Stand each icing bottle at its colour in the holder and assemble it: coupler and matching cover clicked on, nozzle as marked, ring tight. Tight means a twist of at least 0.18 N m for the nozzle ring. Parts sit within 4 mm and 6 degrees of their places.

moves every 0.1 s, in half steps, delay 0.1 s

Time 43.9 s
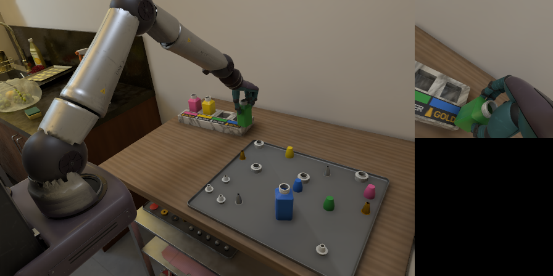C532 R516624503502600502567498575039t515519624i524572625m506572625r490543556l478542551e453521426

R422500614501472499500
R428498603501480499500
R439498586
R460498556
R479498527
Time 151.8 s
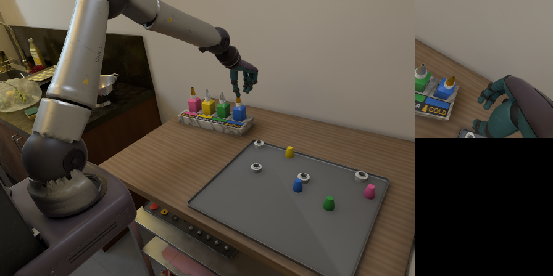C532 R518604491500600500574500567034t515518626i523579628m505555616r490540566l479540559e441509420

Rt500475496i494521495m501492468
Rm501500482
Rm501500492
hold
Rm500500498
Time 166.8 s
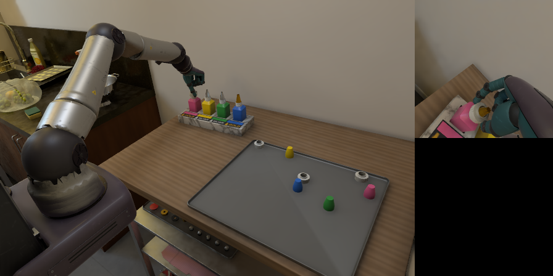C532 R470623548501600499542501591008t500530624i531561625m507545569r490542561l478541556e426539447

Rt511507499
Rt512507499i493491497
Rt512508498i492491496
Rt512509498i491491496
Rt513510497i492490496
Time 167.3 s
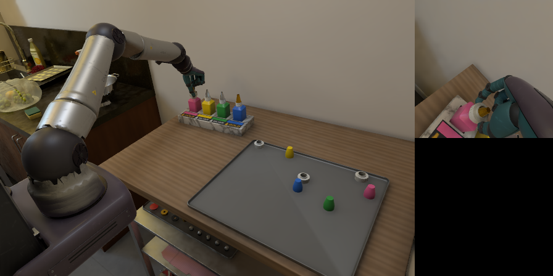C532 R470623548501600499542501591015t507525625i524565626m507545569r490542561l478541556e426539447

Rt512512496i493489496
Rt511513496i495488496
Ri497487497
Rt503499500i498502500
Rt501495500i499505500
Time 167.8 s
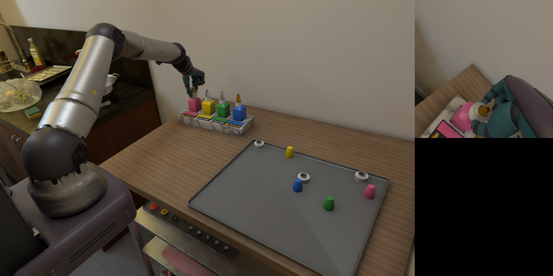C532 R470623548501600499542501591018t518523624i515568626m507545569r490542561l478541556e426539447

R500498497t499495500
Rt493497500i505502500
Rt486501500i513498500
Rt482506500i517494500
Rt486508500i514492500
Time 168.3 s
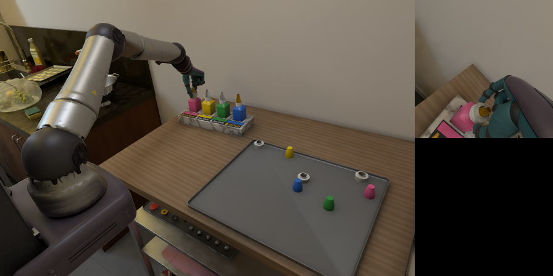C532 R470623548501600499542501591021t505521624i527569626m507545569r490542561l478541556e426539447

Rt494509500i505492499
Rt504512499i497489498
Rt509514499i493487497
Rt511509499
Ri493490497
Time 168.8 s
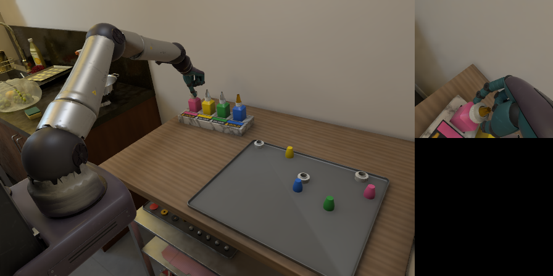C532 R470623548501600499542501591008t501530624i532561625m507545569r490542561l478541556e426539447

Rt511507499
Rt511508498i491491496
Rt512509498i491491496
Rt512510497i491490496
Rt512512497i493489496
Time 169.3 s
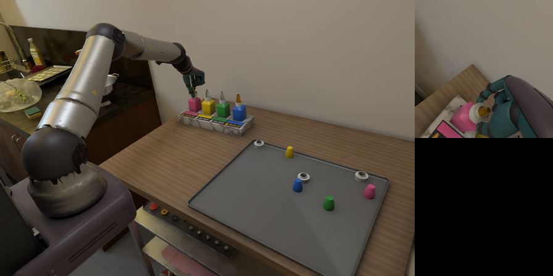C532 R470623548501600499542501591016t509524625i522566626m507545569r490542561l478541556e426539447

Rt511513496i495488496
Ri497488497
Rt504500500i497501500
Rt501497500i498504500
Rt501495500i499504500
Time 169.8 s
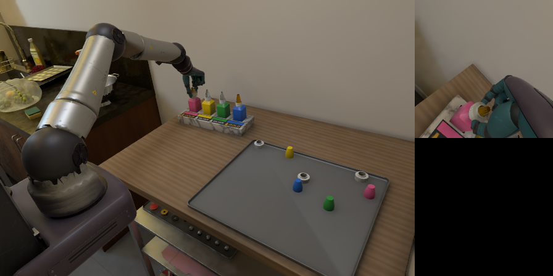C532 R470623548501600499542501591020t517522625i515569626m507545569r490542561l478541556e426539447

R500498497t497496500i503503500
Rt489499500i510500500
Rt483504500i516496500
Rt483508500i516493500
Rt491509499i509492499
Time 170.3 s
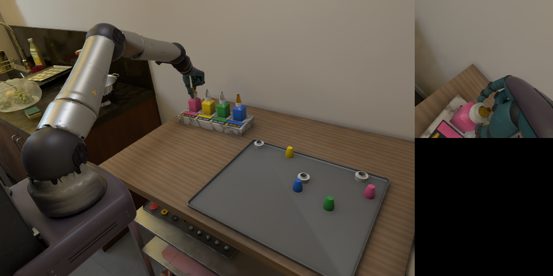C532 R470623548501600499542501591019t502522625i530568626m507545569r490542561l478541556e426539447

Rt500511499i499490498
Rt507513499i493487497
Rt509513499i493487497
Rt511509500i494490498
Rt511508499i493491497
Rt512508498i492491496
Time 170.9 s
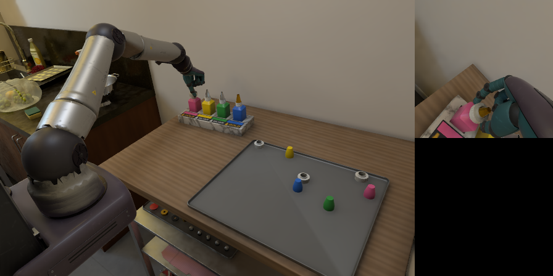C532 R470623548501600499542501591010t501528625i531562626m507545569r490542561l478541556e426539447

Rt513509498i492491496
Rt513510498i492490496
Rt513511497i492489496
R499498496t512512496i493488496
Rt510513496i495487496
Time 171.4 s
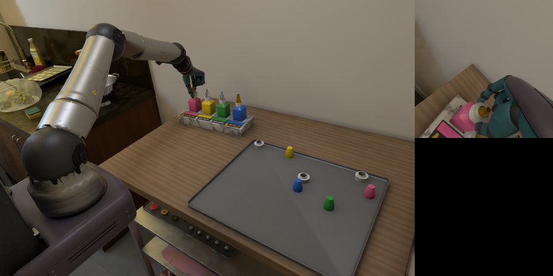C532 R470623548501600499542501591017t512523625i520567626m507545569r490542561l478541556e426539447

Ri498487497
Rt502498500i498503500
Rt500496500i499505500
R500498497t498495500i501505500
Rt492498500i507502500
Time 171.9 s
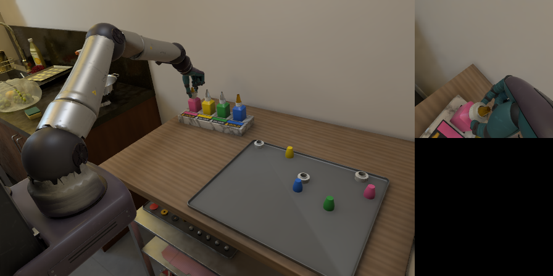C532 R469623548501600499542501591022t518521624i515570626m507545569r490542561l478541556e426539447

Rt485502500i514498500
Rt482506500i517493500
Rt487508500i512492500
Rt496510500i503491499
Rt505513499i495488497
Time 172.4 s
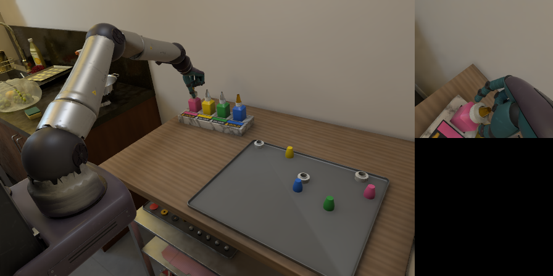C532 R470623548501600499542501591015t498525624i533565626m507545569r490542561l478541556e426539447

Rt509514498i492487496
Rt511509499i494490497
Ri494490497
Rt511507499i493491497
Rt512508498i492491496
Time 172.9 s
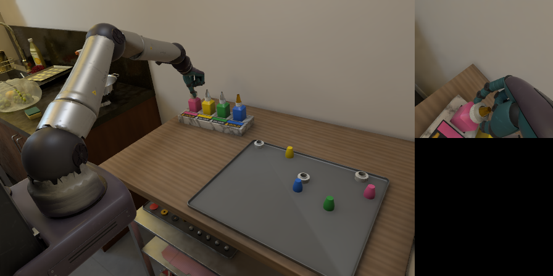C532 R470623548501600499542501591010t502528624i530562625m507545569r490542561l478541556e426539447

Rt513509498i491491496
Rt514510497i492490496
Rt513512497i493489497
Rt511513497i494488497
Rt509514497
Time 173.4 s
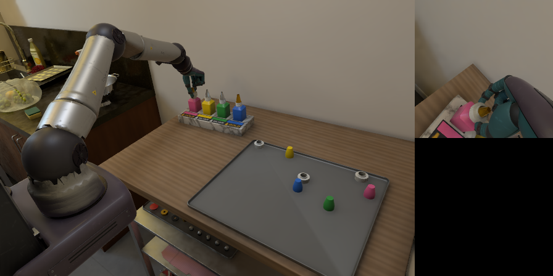C532 R470623548501600499542501591018t514523625i519567626m507545569r490542561l478541556e426539447

Rt503499500i497500500
Rt501496500i499504500
Rt500495500
Rt495497499i505503499
R500500497t487500500i511499500
